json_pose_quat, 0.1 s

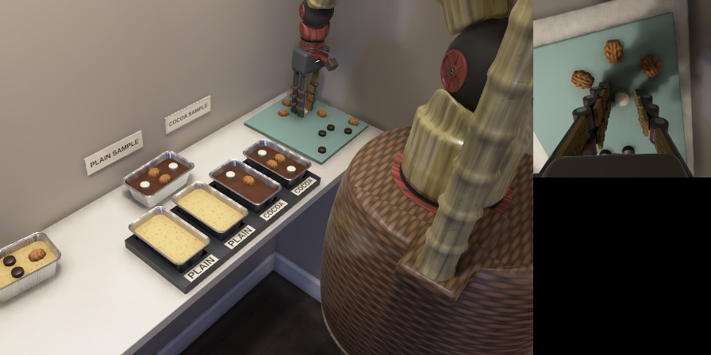R 563 -391 35, 0 0 -100, -18 -98 0, 34. Base. Camera -101 669 796, 45 -62 -64, -77 -63 7
{"arm": {"position": [0.563, -0.391, 0.035], "rotation": [0.001, 0.996, -0.089, 0.000], "gripper": 0.034}, "base": [0.000, 0.000, 0.000]}

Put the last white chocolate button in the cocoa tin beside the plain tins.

{"arm": {"position": [0.563, -0.390, 0.034], "gripper": 0.018}}
